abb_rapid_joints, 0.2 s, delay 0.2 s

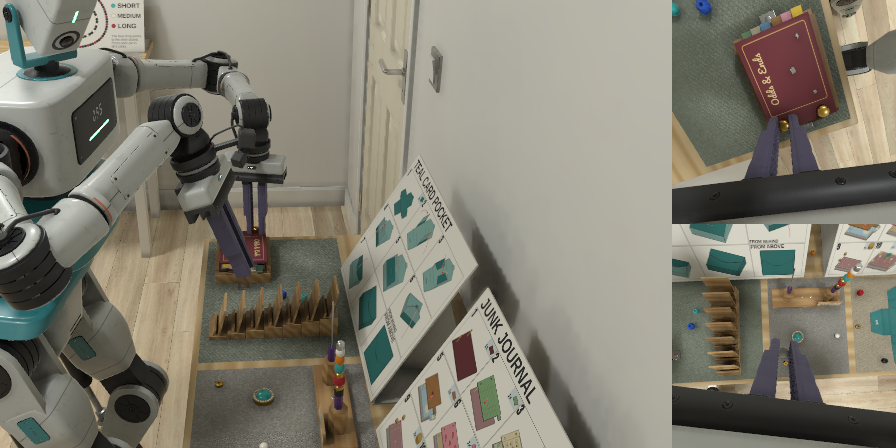R joints 88 57 -66 123 -97 101 63, 448 -243 230, 35 -1 -94, -2 -100 0, 14. L joints 77 47 -82 117 -99 92 -24, 396 182 62, 0 0 -100, -100 5 0, 14. Torso joints 339. Base. Camera 649 -1257 865, -5 88 -48, 100 7 2
T_ROB_R: MoveAbsJ [88.5,57.5,-65.6,122.8,-96.9,101.2,62.9], vmax, fine, tool0;
T_ROB_R: g_MoveTo 13.8;
T_ROB_L: MoveAbsJ [76.5,47.4,-82.5,117.0,-99.2,91.7,-23.8], vmax, fine, tool0;
T_ROB_L: g_MoveTo 14.4;
Set_torso [339.1];
Set_base [0.0,0.0,0.0];

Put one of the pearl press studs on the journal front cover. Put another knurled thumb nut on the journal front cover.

T_ROB_R: MoveAbsJ [88.4,57.5,-65.7,122.7,-97.0,101.2,62.9], vmax, fine, tool0;
T_ROB_R: g_MoveTo 0.0;
T_ROB_L: MoveAbsJ [78.7,47.5,-85.3,117.0,-98.6,90.0,-72.3], vmax, fine, tool0;
T_ROB_L: g_MoveTo 0.2;
